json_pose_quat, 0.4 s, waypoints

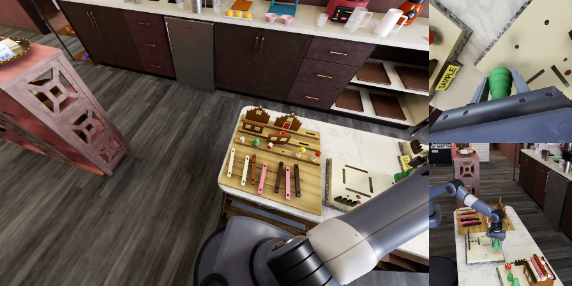R 556 -444 87, 0 0 -100, -87 50 0, 49. Base. Camera 9 177 752, 53 21 -82, 37 -93 0
{"arm": {"position": [0.556, -0.444, 0.087], "rotation": [0.001, -0.500, 0.866, 0.002], "gripper": 0.049}, "base": [0.000, 0.000, 0.000]}

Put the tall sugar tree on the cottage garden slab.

{"arm": {"position": [0.557, -0.450, 0.078], "rotation": [0.001, -0.500, 0.866, -0.001], "gripper": 0.046}}
